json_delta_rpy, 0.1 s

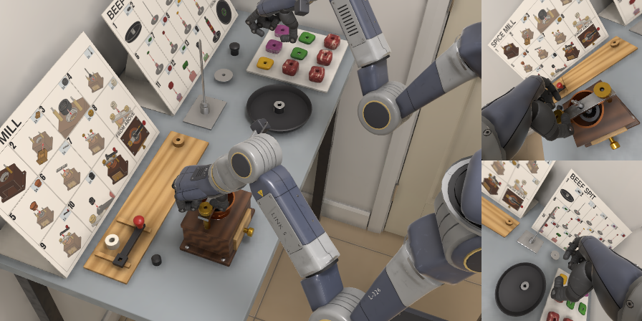R 553 -301 211, 0 0 -100, 100 0 0, 22, tips 16 21 106, 17 73 108, 6 44 74, -10 40 66, -21 39 59. L 538 120 135, 0 0 -100, -100 -1 0, 17, tips 20 -24 106, 17 -69 108, 6 -43 74, -10 -40 66, -21 -39 59. Base. Camera 193 744 1127, 25 -59 -77, -93 -38 -1

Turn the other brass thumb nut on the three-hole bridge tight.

{"right": {"position": {"x": -0.5, "y": 0.5, "z": 0.4}, "grip": 0.24}, "left": {"position": {"x": -11.8, "y": 4.3, "z": 0.0}, "index": {"index_x": -0.1, "index_y": -1.8, "index_z": -0.1}}, "base": {"forward": -0.2, "left": -0.1, "turn_left": 0.1}}
